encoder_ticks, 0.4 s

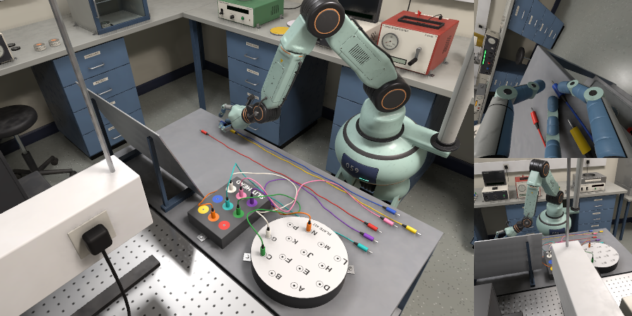R joints 39 30 124 -118 44 -15, 280 -473 23, 0 -86 -51, 0 51 -86, 22, tips 0 -22 147, 15 9 146, -15 9 147. Torso joints 232. Base. Camera 1043 399 766, -53 -57 -63, -70 71 -4
2492,2395,3455,701,2552,1874,22,0,-22,147,15,9,146,-15,9,147,232,0,0,2048

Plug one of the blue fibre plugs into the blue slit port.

2484,2403,3443,712,2553,1867,22,0,-23,147,15,9,146,-16,9,147,232,0,0,2048
